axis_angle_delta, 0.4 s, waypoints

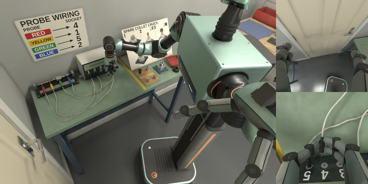R 449 -405 64, 0 0 -100, 91 41 0, 7, tips 0 -13 144, 12 11 146, -12 11 146. L 285 385 614, 71 18 -68, 22 -97 -2, 126, tips 0 75 145, 12 -74 147, -12 -74 147. Base. Camera 420 481 883, -13 -64 -76, -99 12 6

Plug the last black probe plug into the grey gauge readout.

right position: 1.1 -2.3 -1.0; rotation: 0.00 -0.03 1.00 6.5; gripper: 0.0; thumb: 0.0 1.6 -0.7; index: 0.0 -1.2 -0.5; middle: 0.0 -1.2 -0.5
left position: 0.0 -0.1 0.0; rotation: 0.52 -0.83 0.19 0.1
base: 0.0 0.0 0.0
